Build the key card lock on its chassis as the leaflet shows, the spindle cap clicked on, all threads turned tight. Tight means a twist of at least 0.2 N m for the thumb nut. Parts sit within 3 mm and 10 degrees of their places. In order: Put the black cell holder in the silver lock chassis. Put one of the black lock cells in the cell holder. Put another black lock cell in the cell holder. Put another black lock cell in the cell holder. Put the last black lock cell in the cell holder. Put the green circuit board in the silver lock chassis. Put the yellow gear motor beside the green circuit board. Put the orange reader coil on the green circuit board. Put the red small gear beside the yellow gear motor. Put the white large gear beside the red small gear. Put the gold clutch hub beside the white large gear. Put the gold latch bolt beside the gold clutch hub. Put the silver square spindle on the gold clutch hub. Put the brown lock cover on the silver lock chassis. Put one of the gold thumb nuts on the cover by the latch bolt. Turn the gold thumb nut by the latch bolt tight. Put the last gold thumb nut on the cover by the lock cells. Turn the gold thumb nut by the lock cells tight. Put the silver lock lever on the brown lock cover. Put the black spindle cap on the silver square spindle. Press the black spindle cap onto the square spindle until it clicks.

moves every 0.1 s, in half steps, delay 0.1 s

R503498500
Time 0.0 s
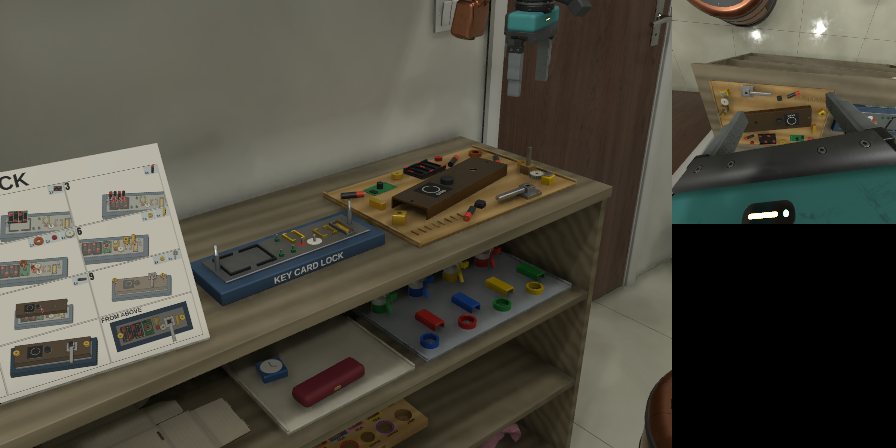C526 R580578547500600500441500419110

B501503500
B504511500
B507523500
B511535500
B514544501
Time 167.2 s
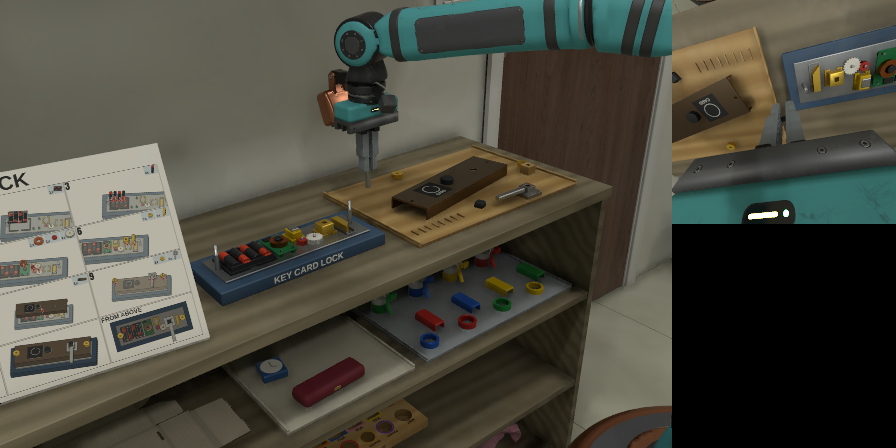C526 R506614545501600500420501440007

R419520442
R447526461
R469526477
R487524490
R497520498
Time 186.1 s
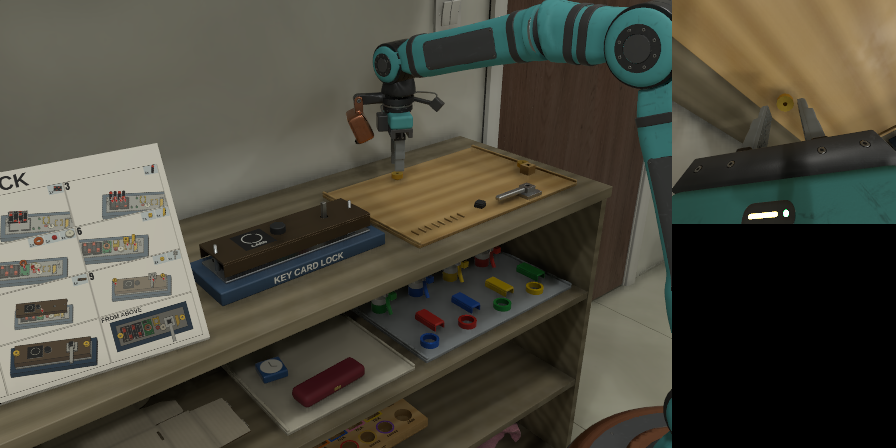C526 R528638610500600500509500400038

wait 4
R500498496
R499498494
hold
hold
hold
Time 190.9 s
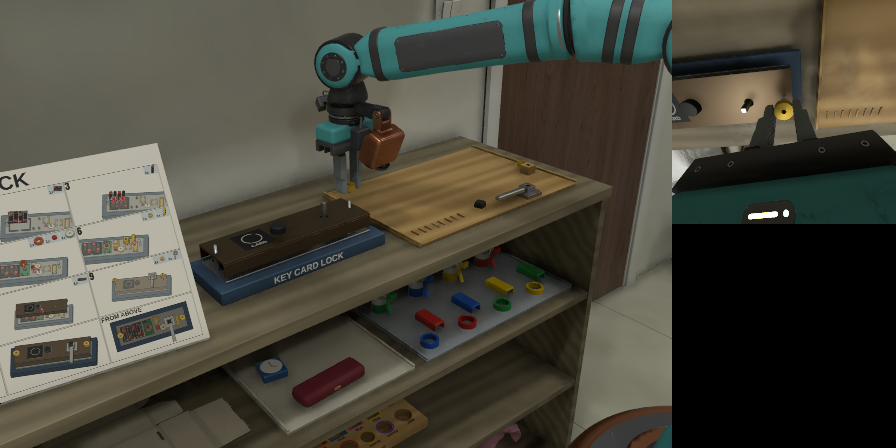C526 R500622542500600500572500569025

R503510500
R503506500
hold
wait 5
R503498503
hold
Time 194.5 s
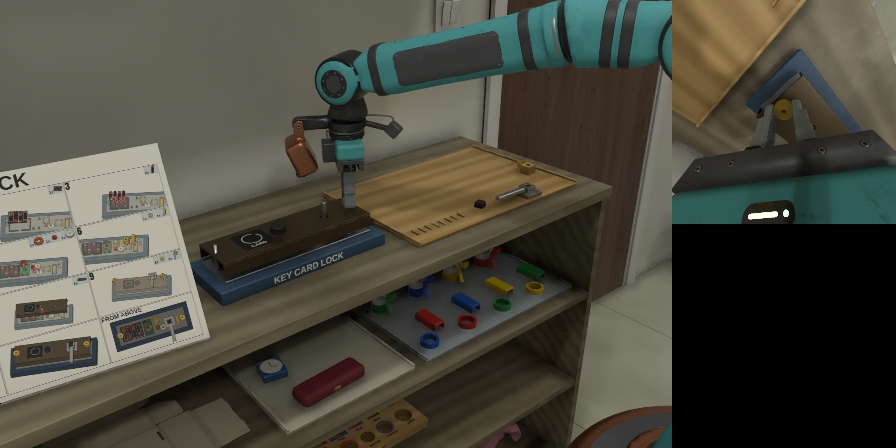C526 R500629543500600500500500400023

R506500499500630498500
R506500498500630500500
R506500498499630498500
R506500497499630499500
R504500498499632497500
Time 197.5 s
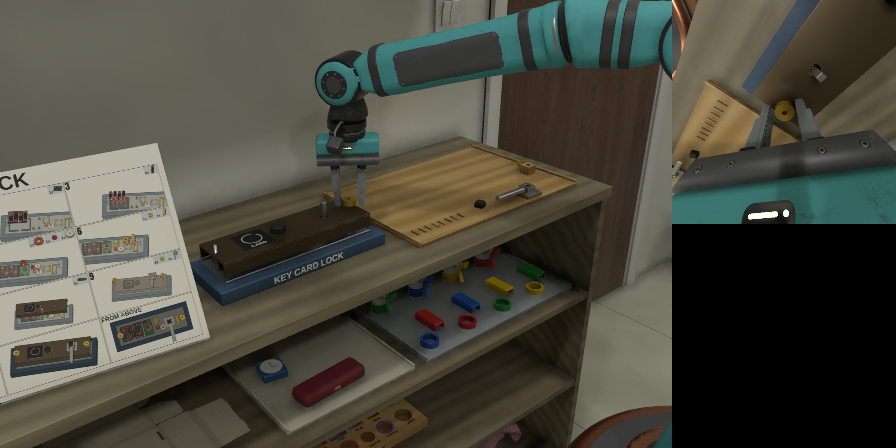C526 R500629542500600500400500492032

R502498501500374500500
R503498499500376500500
R503498500500376500500
R502498499500376500500
R502498499498374501500
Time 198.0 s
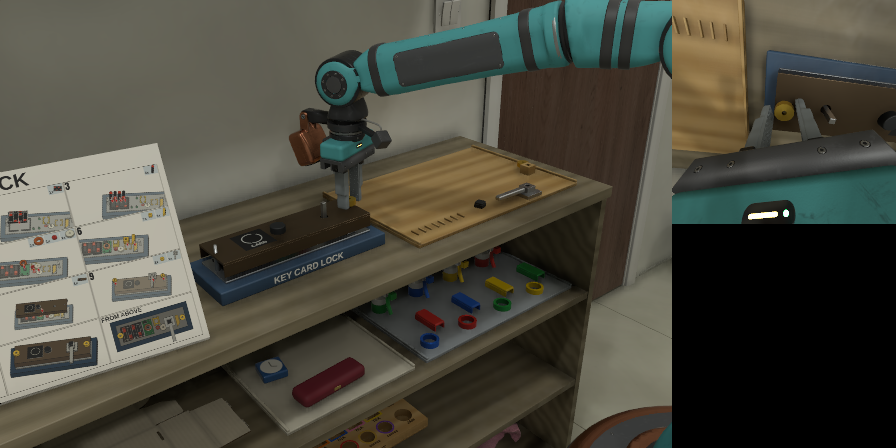C526 R500629542500600500454501411032

R502498499498374501500
R502496500500376500500
R502496500500376500500
R502498501500376500500
R502498501500374500500
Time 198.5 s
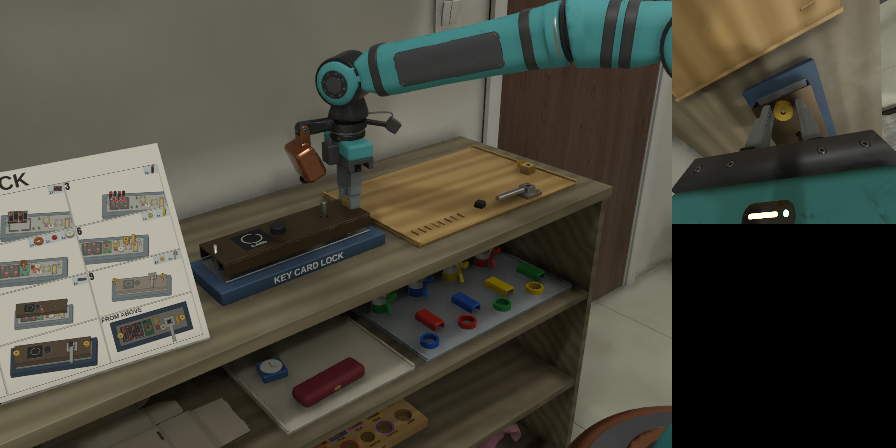C526 R500629542500600500550500413032

R501498499500374500500
R502496499500374500500
R502498499500376500500
R502498501500376500500
R502498500500376500500
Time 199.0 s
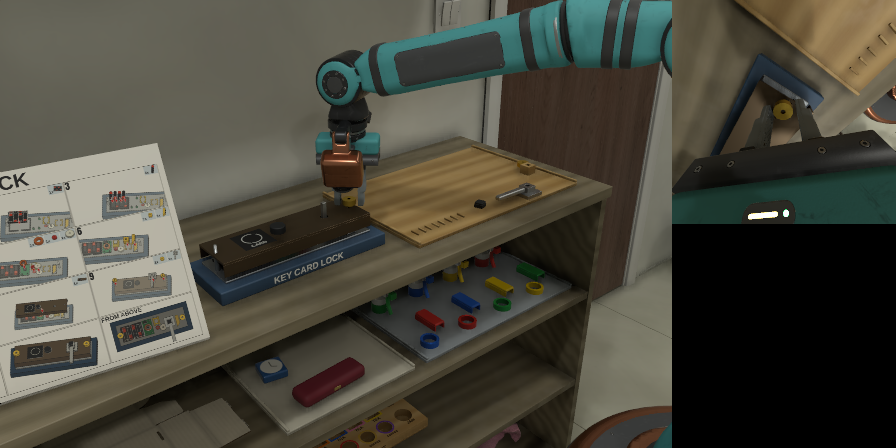C526 R500629542500600500600500497032

R502498500500406500500
R501498498500452500481
R501498498500518500500
R503496499501574498500
R503496499500610500500
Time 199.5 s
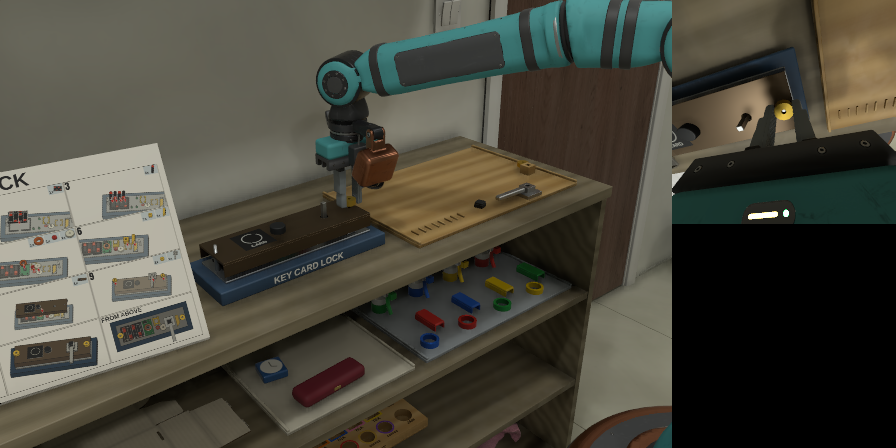C526 R500629542499600500586500551023

R502496501500624500500
R504498501500626500500
R504498500500626500500
R504498499500624500500
R504498500500624500500
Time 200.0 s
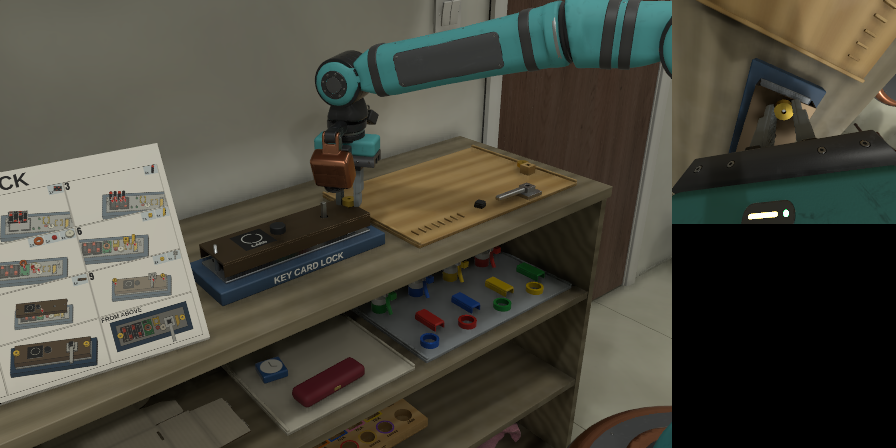C526 R500629542500600500592500460023

R504498499500624500500
R506498500500626500500
R504498500500626500500
R504498500500626500500
R504498499500626500500
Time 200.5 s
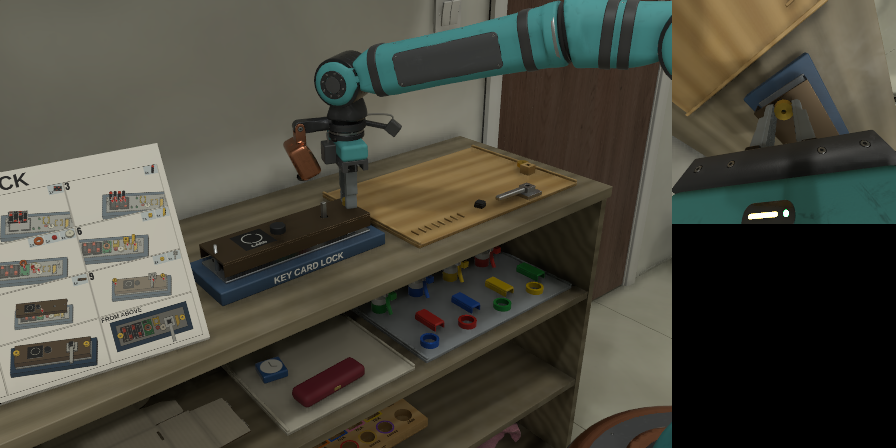C526 R500629542500600500515500401023

R506498498500626500500
R506498499500624500500
R505498497500624500500
R506498498500624500500
R504498498500626500500
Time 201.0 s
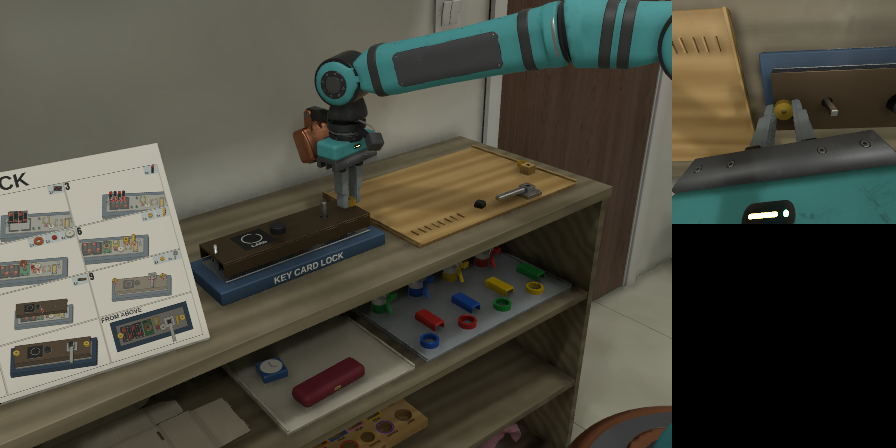C526 R500629543500600500425500434023

R504498498500626500500
R505498497500626500500
R504498496500624500500
R504498498500624500500
R503498497500624500500
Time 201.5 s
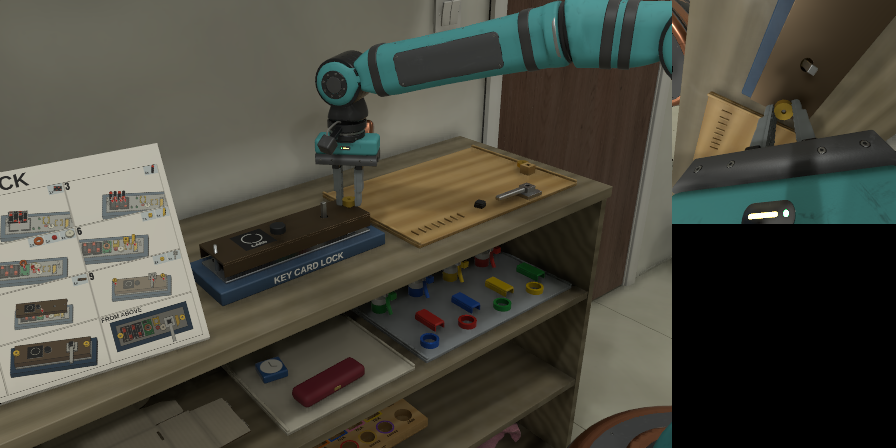C526 R500629543500600500404500529023

R504498498500626500500
R503498497500626500500
R503498497500626500500
R501498498500624500500
R502498499500604500500
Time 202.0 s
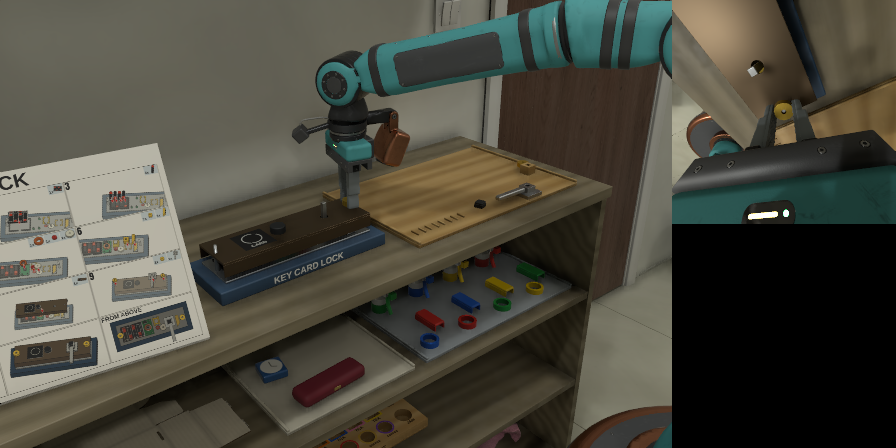C526 R500629543500600500473500596023

R502498498500562500500
hold
hold
hold
R502496500500456500510
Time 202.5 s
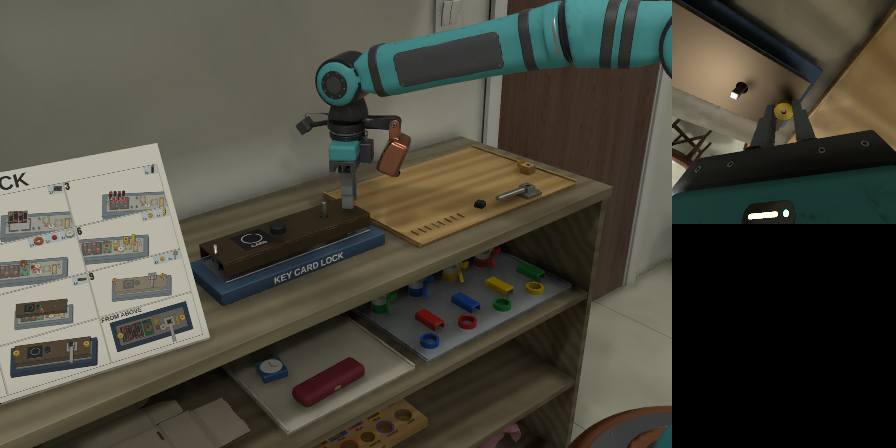C526 R500629542500600500520500598023

R502496500500412500509
R502498500500380500500
R502498498500376500500
R502498499500374500500
R503496499500376500500
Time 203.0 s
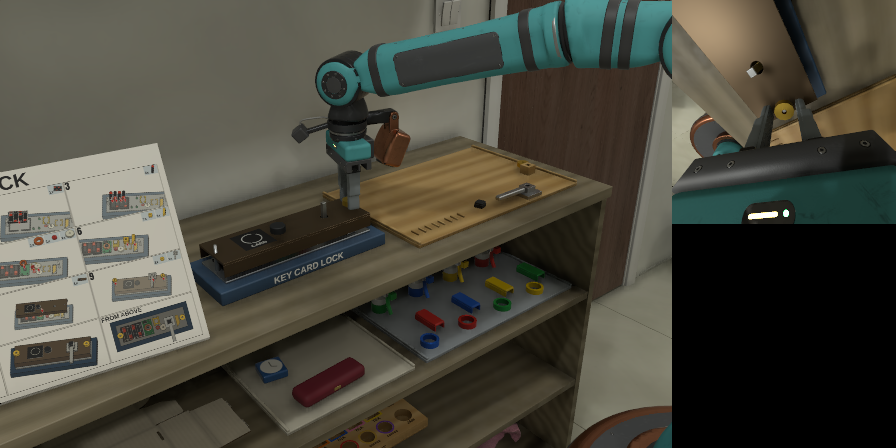C526 R500629542500600500457500590032

R503498500500374500500
R502498499500376500500
R502498499500374500500
R502498499500376500500
R502498500500374502500
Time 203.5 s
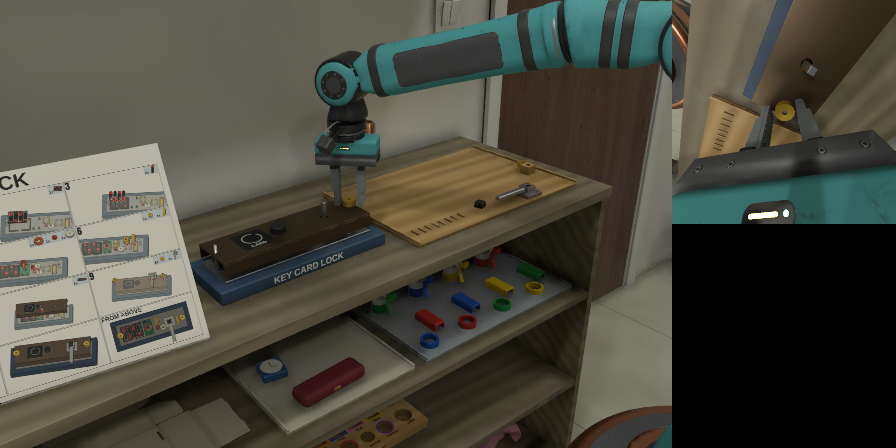C526 R500629542501600500401501512032

R502498500500376502500
R502496501499376502500
R502496501500376500500
R503496500500374500500
R502498499500374500500
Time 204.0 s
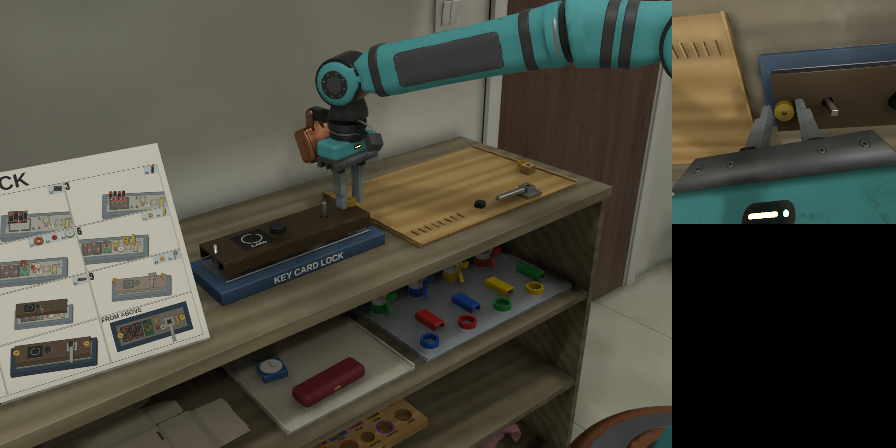C526 R500629542500600500437500423032

R502498499500374500500
R502498499500376500500
R502498500500376500500
R502498500498376500500
R502498501498374499500
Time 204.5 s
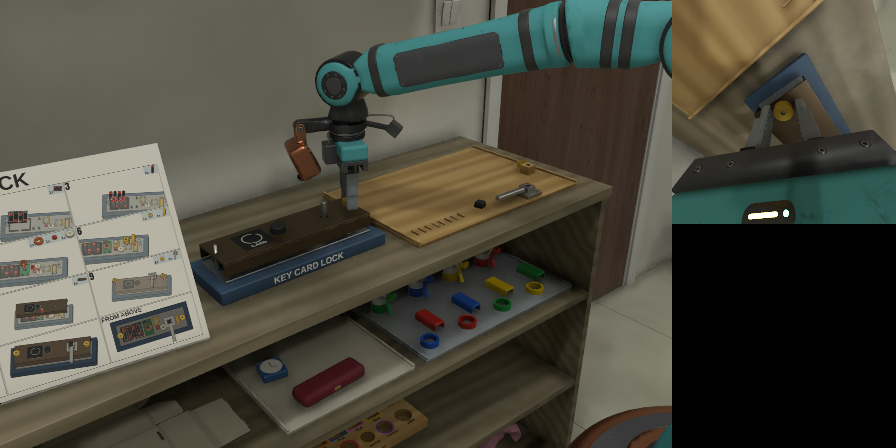C526 R500629542500600501532500405032

R502498501500374500500
R503496500500374500500
R502496499500376500500
R502498499500376500500
R502498500500376500500
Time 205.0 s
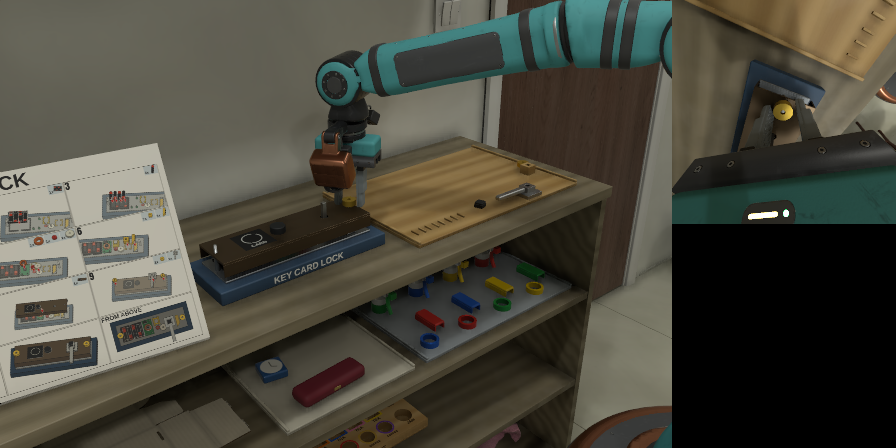C526 R500629542500600500597500477032

R502498500500376500500
R502496500500406500500
R500498500500452500481
R501498498500518500500
R503498499500574500500
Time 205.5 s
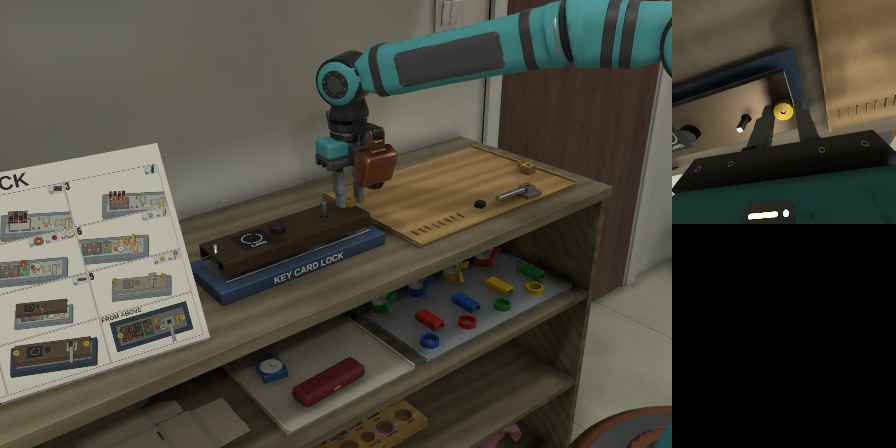C526 R500629542500600500584500554024

R503498499500610500500
R503498499500622500500
R504498501500626500500
R504498500500626500500
R504498499500626500500
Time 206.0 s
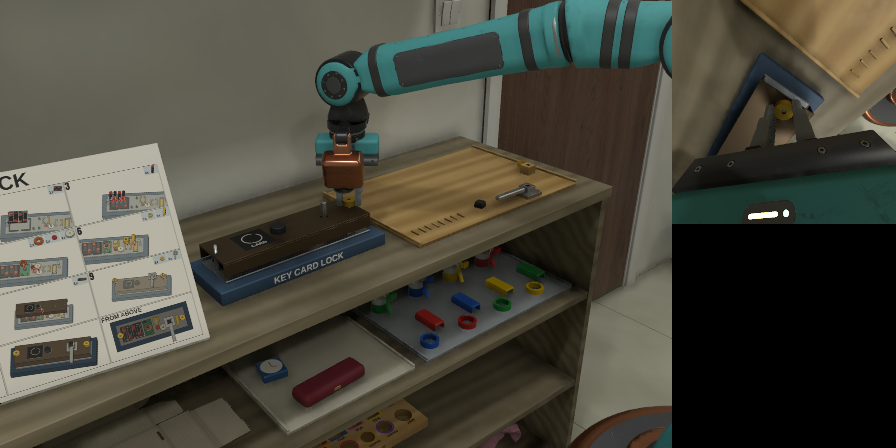C526 R500629542500600500598500480023

R504498500500626500500
R504498499500626500500
R504498498500624500500
R504498500500624500500
R504498500500624500500
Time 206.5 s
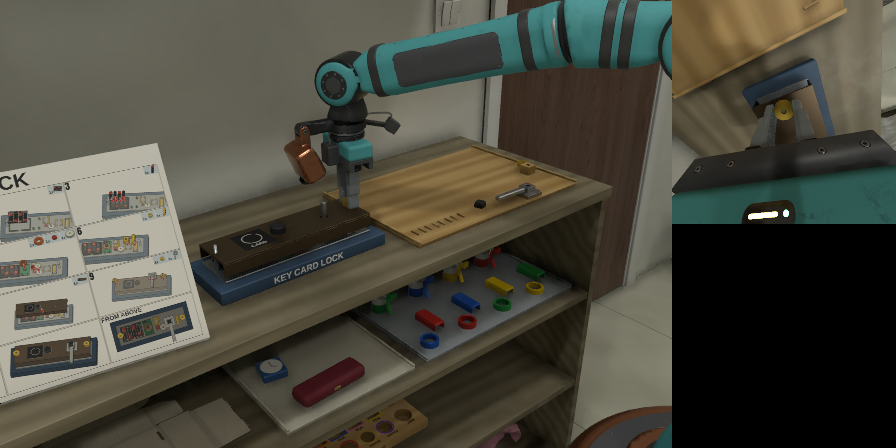C526 R500629542500600500535500406023

R504498499500626500500
R504498498500626500500
R504498499500626500500
R504498498500626500500
R504498499500626500500
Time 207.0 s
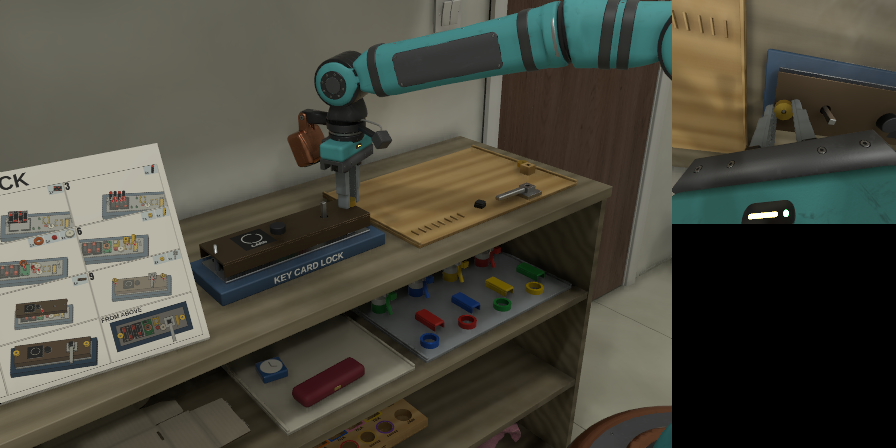C526 R500629543500600500439500420023

R504498498500624500500
R504498498500624500500
R503498497500626500500
R504498498500626500500
R504498498500626500500
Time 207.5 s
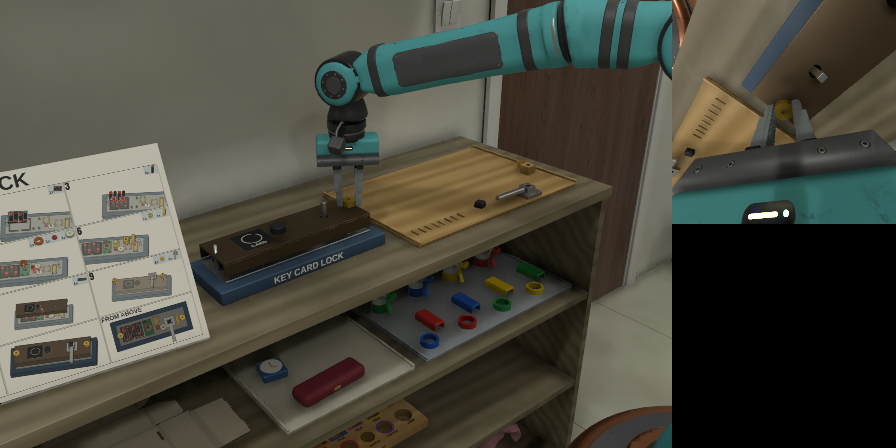C526 R500629543500600500400500509023

R504498499500624500500
R504498498500624500500
R503498497500626500500
R503498497500626500500
R503498499500626500500
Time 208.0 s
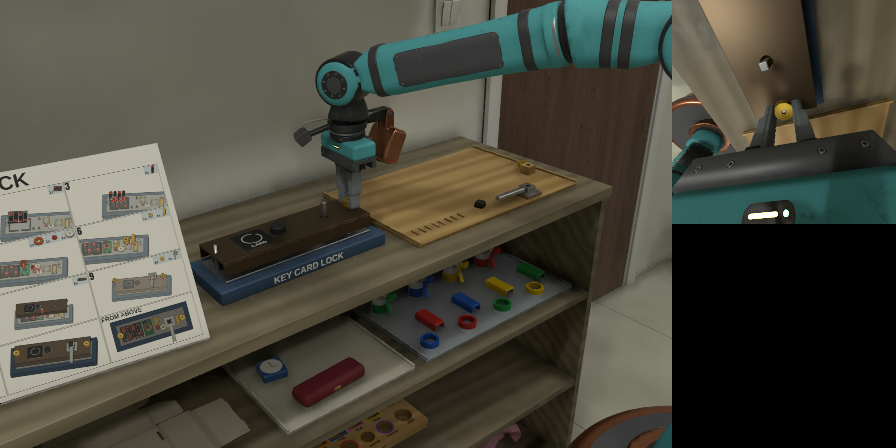C526 R500629543500600500454500589023

R502498499500604500500
R502498498500562500500
R502498498500524500500
hold
hold
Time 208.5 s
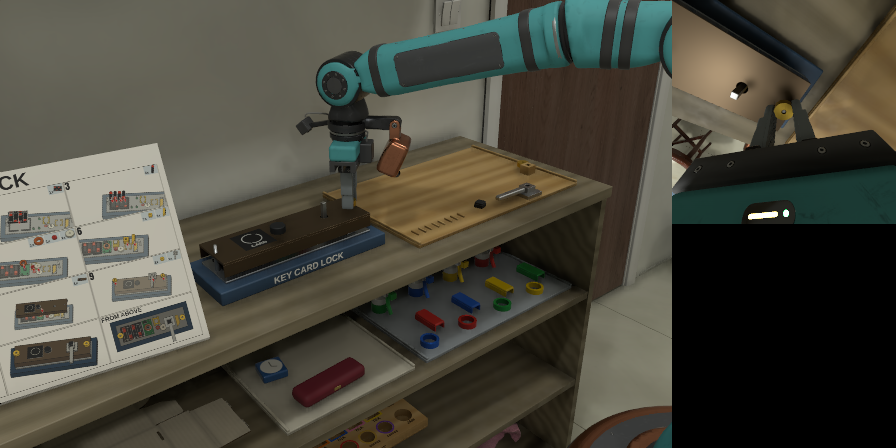C526 R500629542500600500520500598023

R502498500500454500510
R502498500500410500509
R502498500500380500500
R502496498500376500500
R502496499500374500500
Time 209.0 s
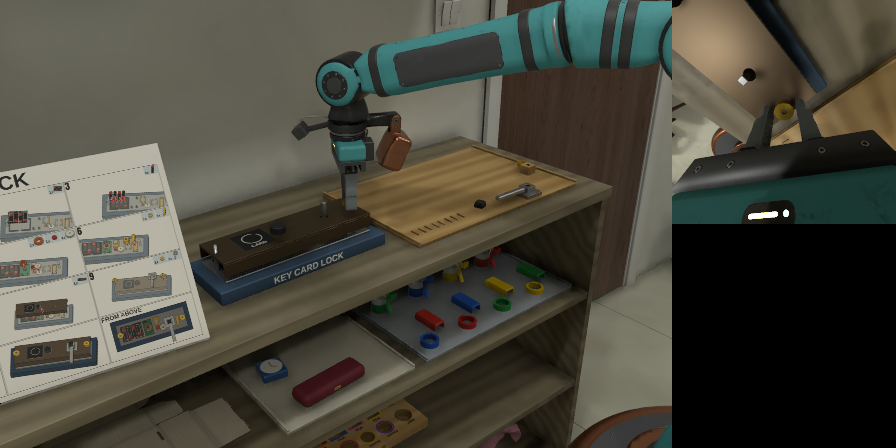C526 R500630542500600500476500597032

R503498499500374500500
R503498500502374501500
R503498500501376502500
R502496499500376500500
R502498499500376500500
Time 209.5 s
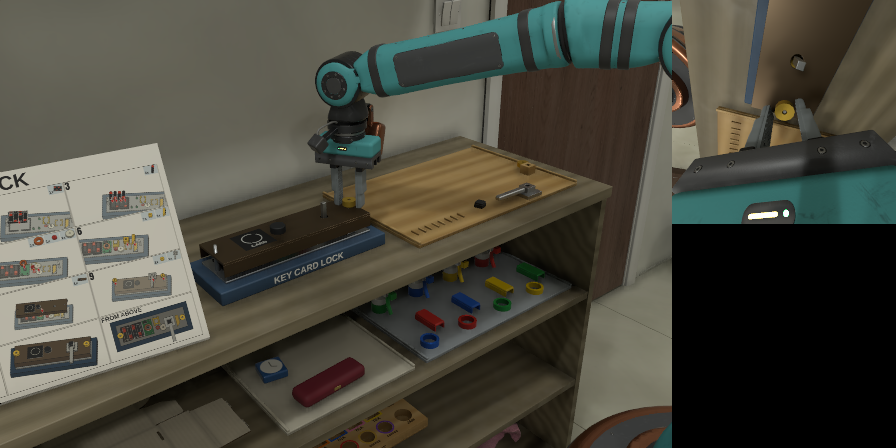C526 R500629542500600500405500531032

R502498500500374500500
R502498500500374502500
R502496501499374502500
R503498499500376500500
R503498500500376500500
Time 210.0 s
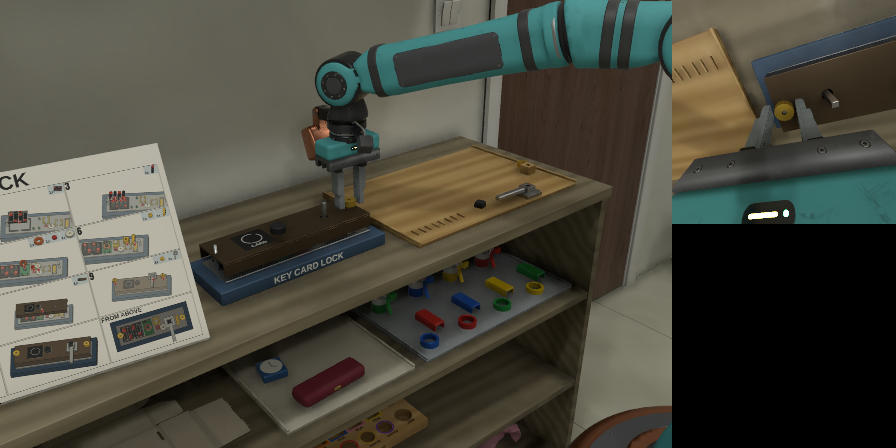C526 R500629542500600500423500436032

R502498499500376500500
R502496499498374501500
R502496499500374500500
R502498500500374500500
R502498500500376500500
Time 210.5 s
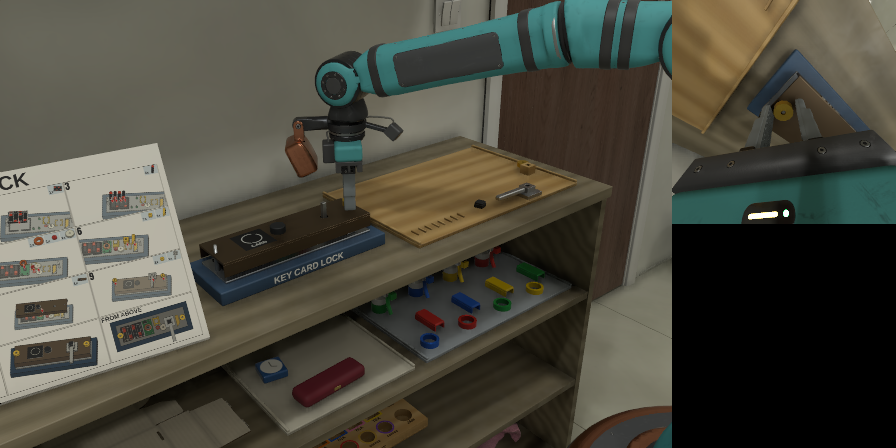C526 R500629542500600500513500401032

R502498501500376500500
R502498501500376500500
R503498500500374500500
R502498499499374498500
R502496499498376501500
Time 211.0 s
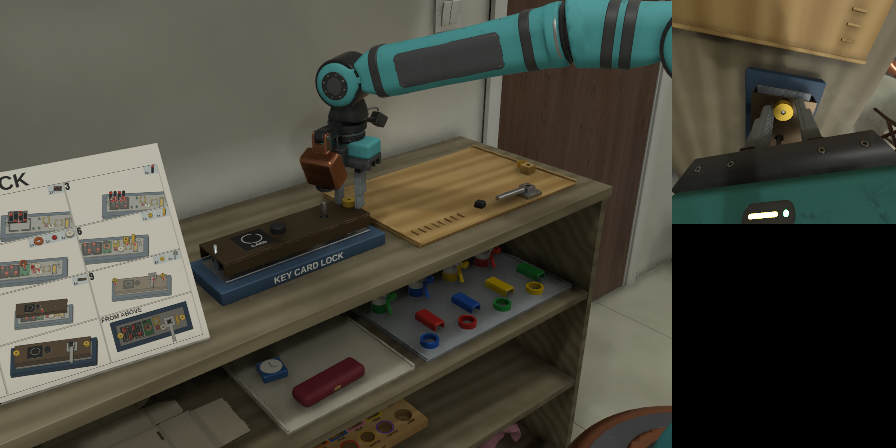C526 R500630542500600501591500458032

R500496500498376500500
R502496500500376500500
R502498500500406500500
R503498499500452500481
R503498499500518500500
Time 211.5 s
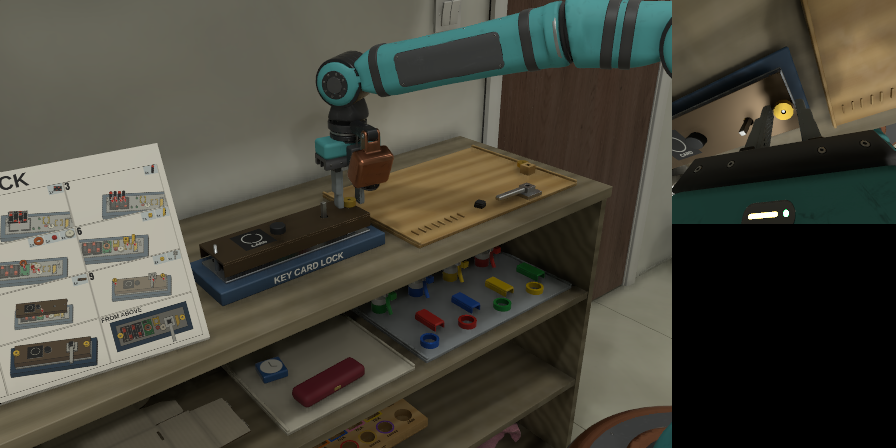C526 R500629542500600500587500550032

R501498498500574500500
R503498499500610500500
R503498499501624498500
R504498501500626500500
R504498500500626500500
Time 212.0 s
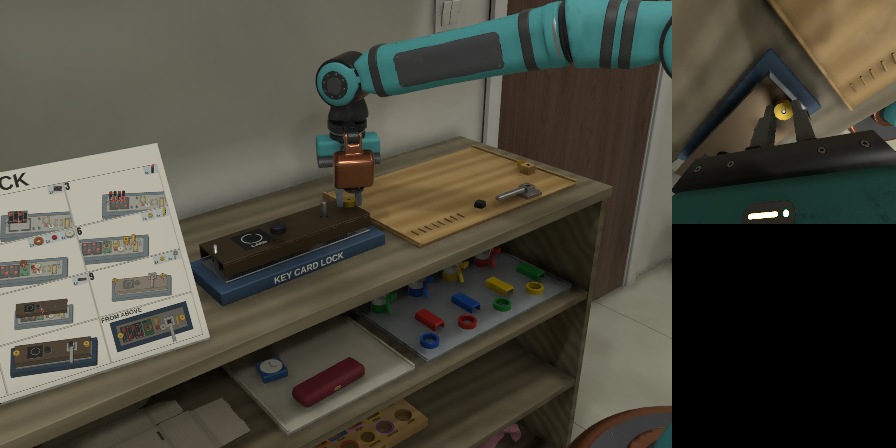C526 R500629542500600500600500500023

R504498499500626500500
R504498500500626500500
R504498499500624500500
R504498498500624500500
R504498500500624500500
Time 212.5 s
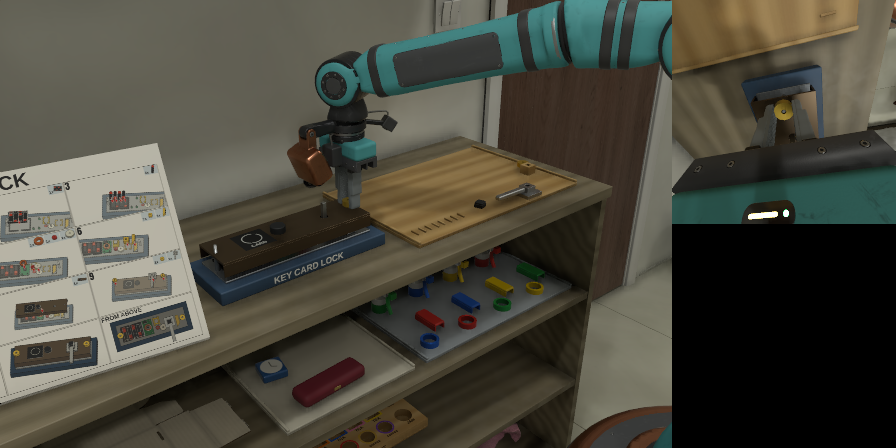C526 R500629542500600500553500415023

R504498500500626500500
R504498499500626500500
R504498498500626500500
R504498499500626500500
R504498498500624500500
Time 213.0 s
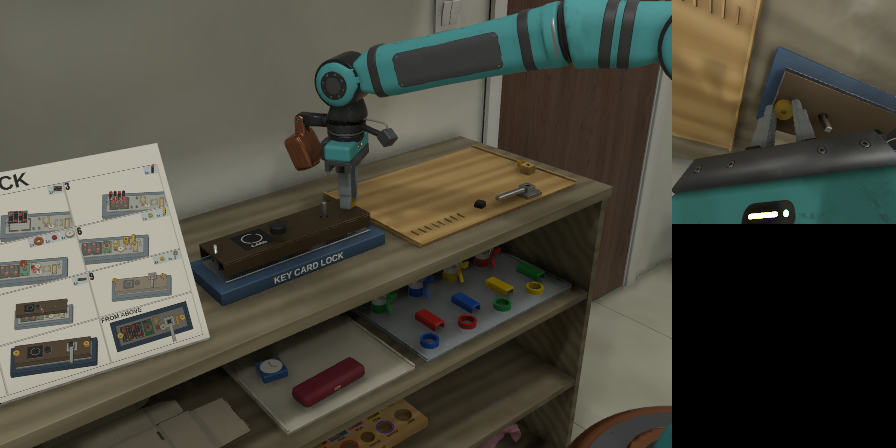C526 R500630543500600500456500410023

R504498499500624500500
R504498498500624500500
R504498498500626500500
R505498497500626500500
R504498498500626500500
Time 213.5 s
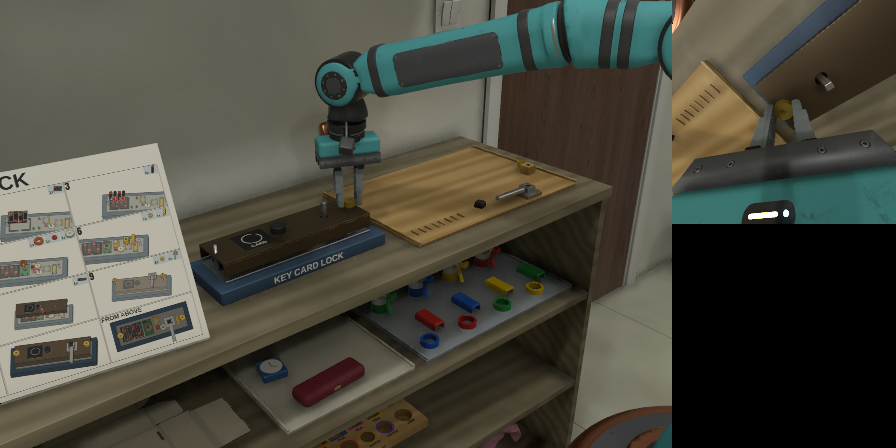C526 R500630543500600500401500488023

R504498498500624500500
R503498497500624500500
R504498498500624500500
R503498497500626500500
R503498497500626500500
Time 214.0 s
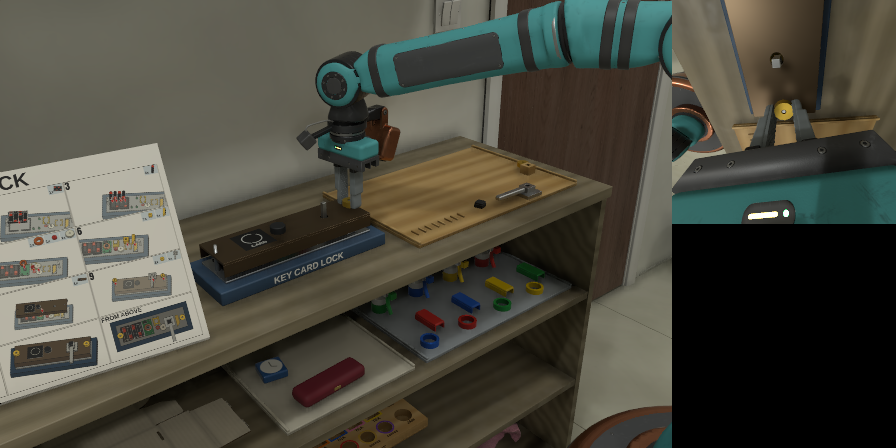C526 R500630543500600500437500578023

R503498499500626500500
R502498499500604500500
R502498498500562500500
R502498498500524500500
hold
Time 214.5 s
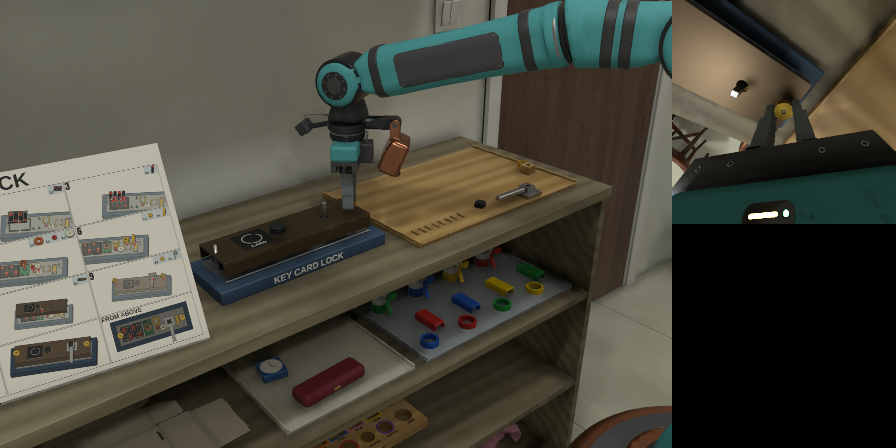C526 R500630542500600500518500598023

hold
R502498500500454500510
R502498500500410500509
R502498500500380500500
R502498498500376500500
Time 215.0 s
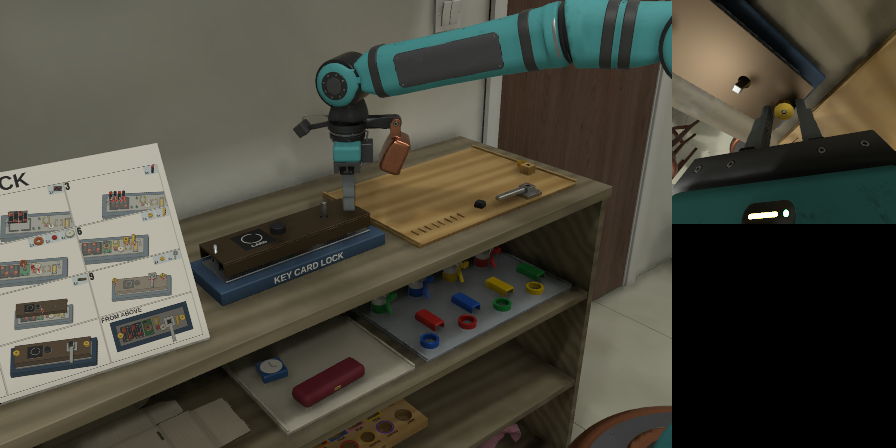C526 R500630542500600500496500600032

R502498499500374500500
R503496499500374500500
R503496500500374500500
R503496500500376500500
R502498499500376500500
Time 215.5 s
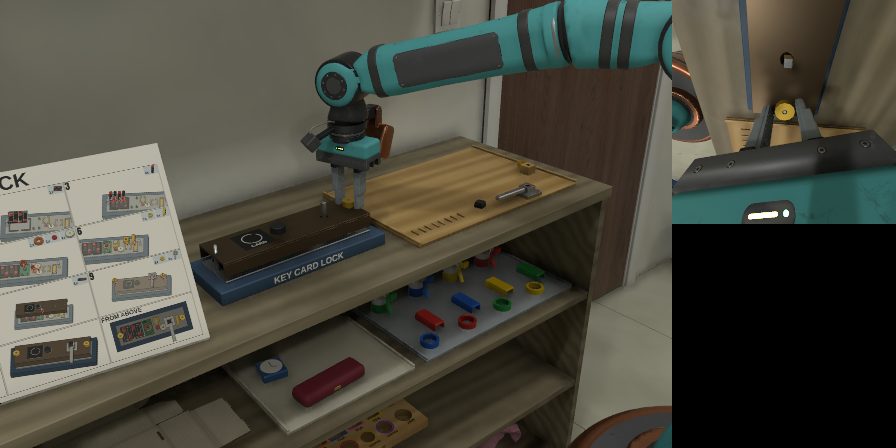C526 R500630542500600500413500550032

R502498499501376502500
R502498500500374502500
R502498500500374502500
R502498501500374500500
R502498501500376500500
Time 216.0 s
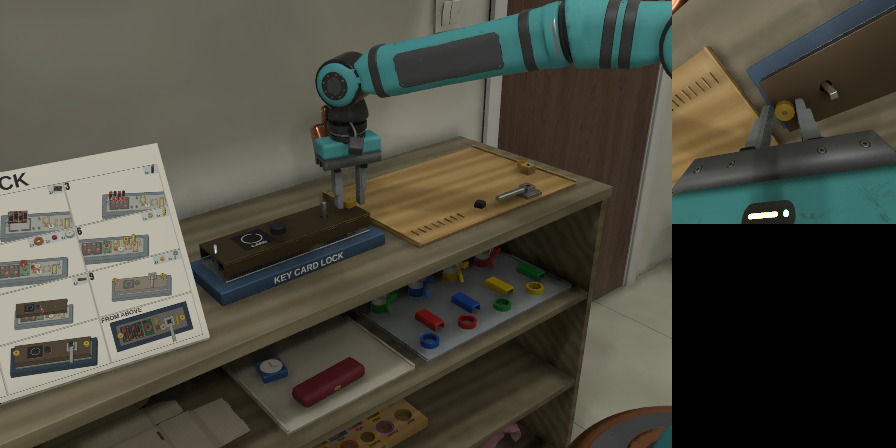C526 R500630542500600500412500453032

R503496500500376500500
R502496499500376500500
R502498499500374500500
R502498499498374501500
R502498500498376500500
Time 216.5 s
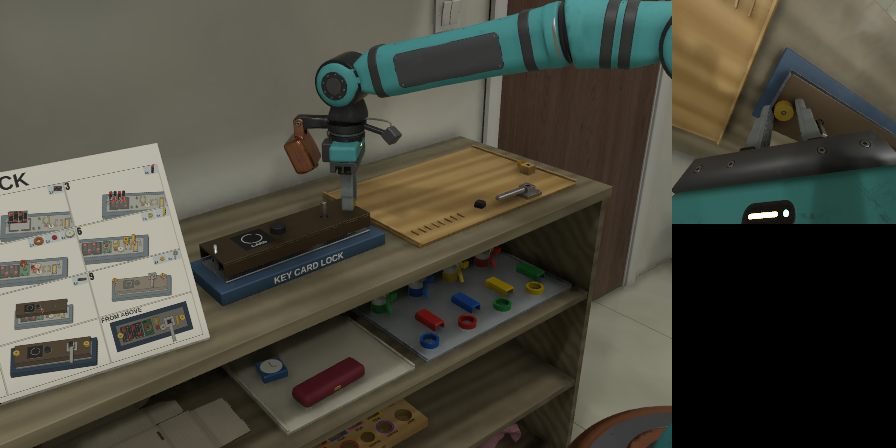C526 R500630542500600501492501400032

R502496500500376500500
R502498501500376500500
R503498499500374500500
R501498499500374500500
R502496499500374500500
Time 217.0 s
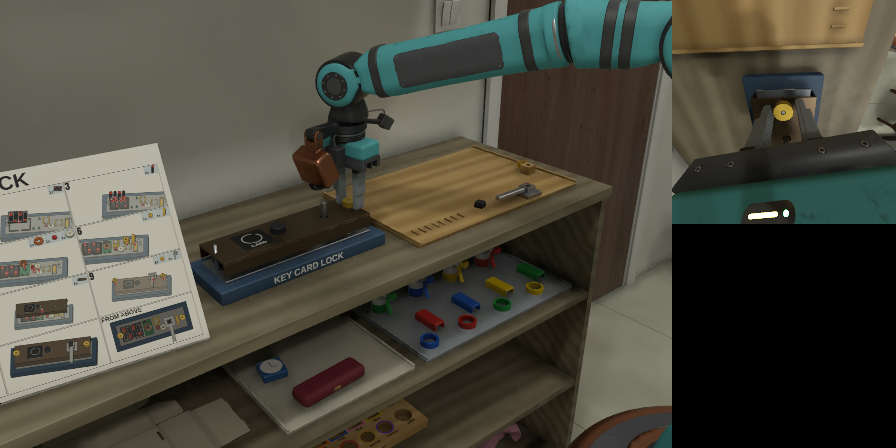C526 R500630542500600500580500440032

R502496499500376500500
R502498501500376500500
R502498500500376500500
R500498500500406500500
R501498498500452500481
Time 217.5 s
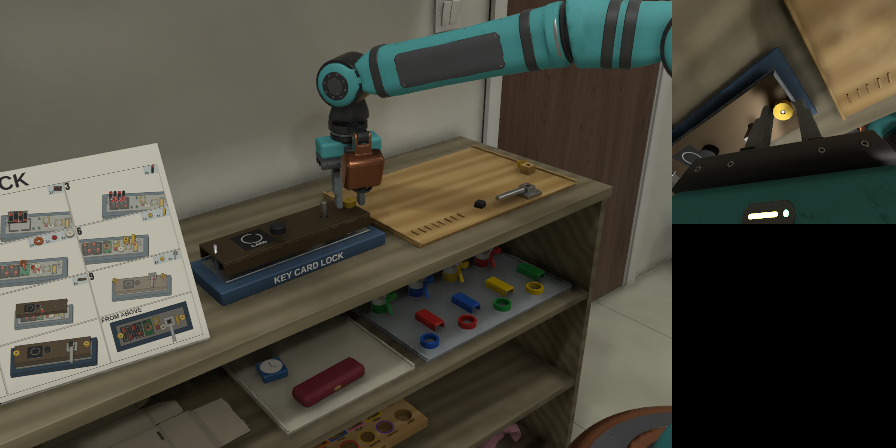C526 R500630542500600500593500536032

R501498498500518500500
R503498499500576500500
R503498499500614500500
R502498501500628500500
R504498501500630500500
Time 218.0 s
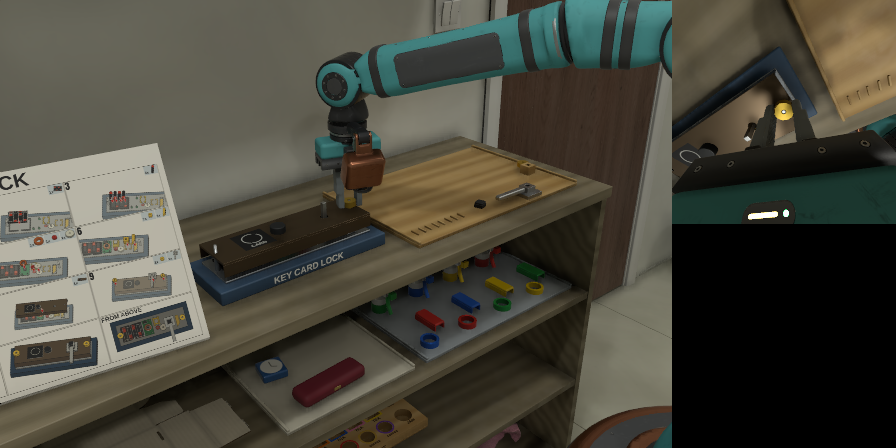C526 R500630542500600500598500519023

R504498500500630500500
R504498499500628500500
R504498500500628500500
R504498499500628500500
R506498500500628500500
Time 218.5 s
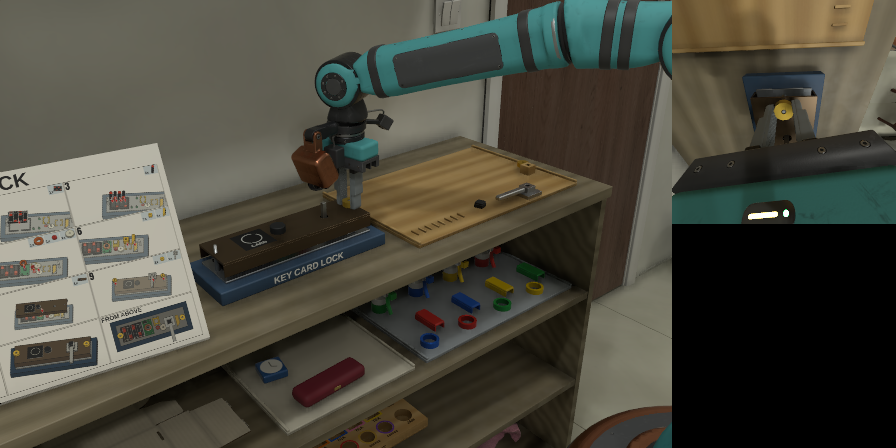C526 R500630542500600500566500425023

R504498500500630500500
R504498499500630500500
R504498498500628500500
R504498500500628500500
R506498498500628500500
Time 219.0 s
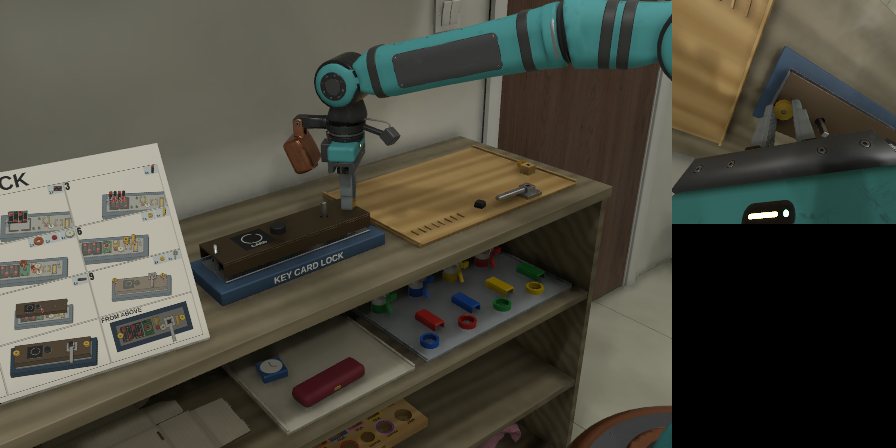C526 R500630543500600500469500405023

R505498497500628500500
R504498499500596500500
R504498498500552500500
hold
hold
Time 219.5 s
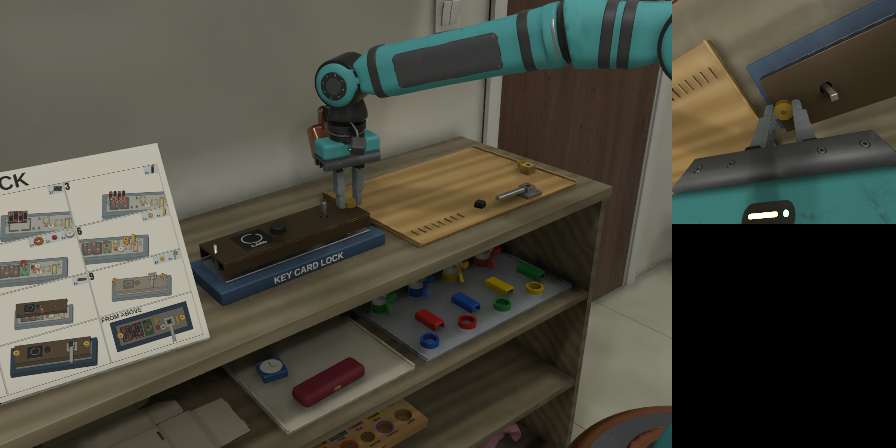C526 R500630543500600500409500459023

hold
R503496497500536500500
R503496497500574500500
R503496497500600500500
R505496497500604500500
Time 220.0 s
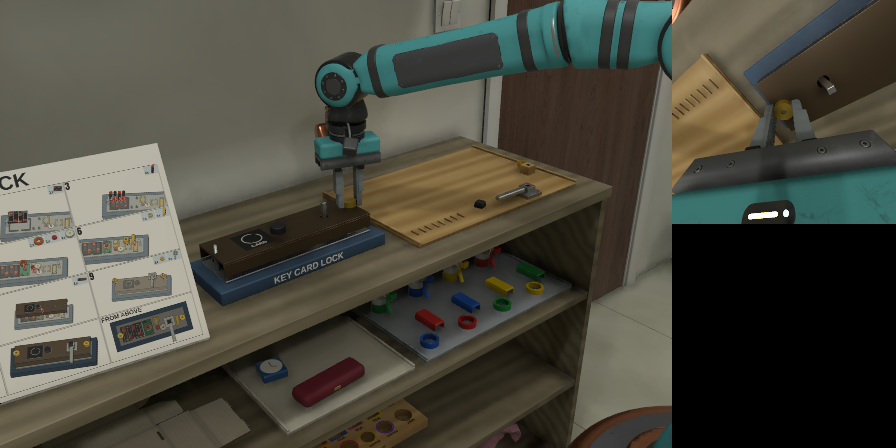C526 R500630543500600500402500479023

R504496498500606500500
R504498500500600500500
R504498501500570500500
hold
hold
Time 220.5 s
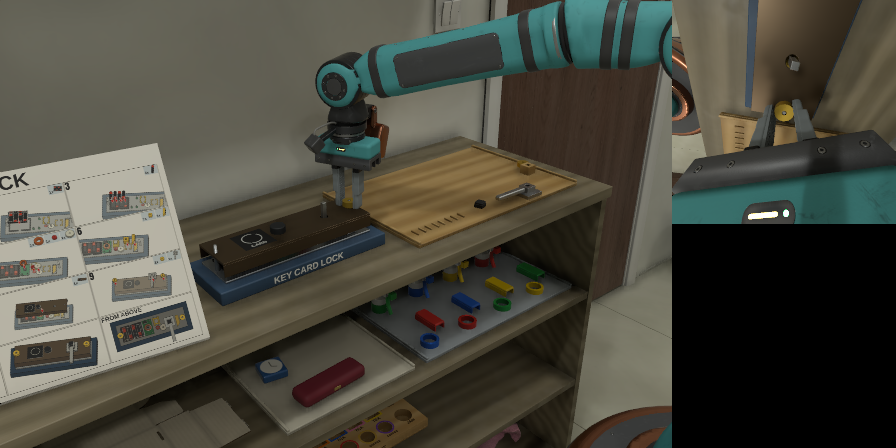C526 R500630542499600500415499552024

R504498499499500498500
hold
hold
R504498499500522500500
R504498499500548500500
R504498499500564500500
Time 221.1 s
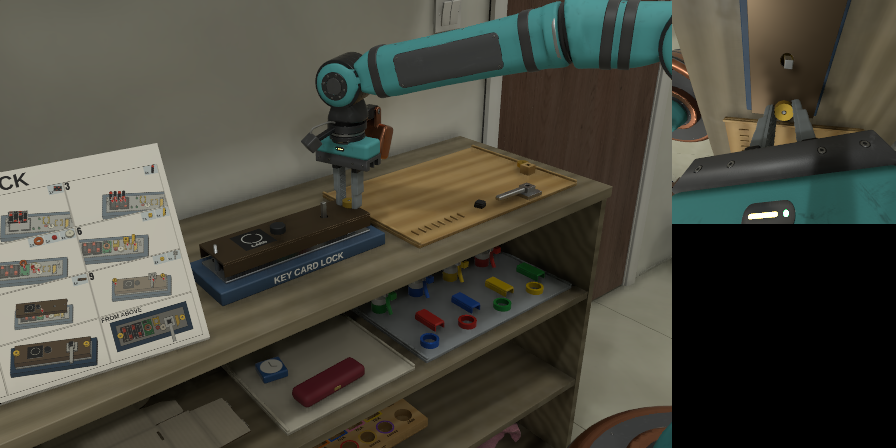C526 R500630542500600500419500559024

R504498499499568498500
R504498498499570499500
R504496498498570499500
R503496499500570500500
R503496499500566500500
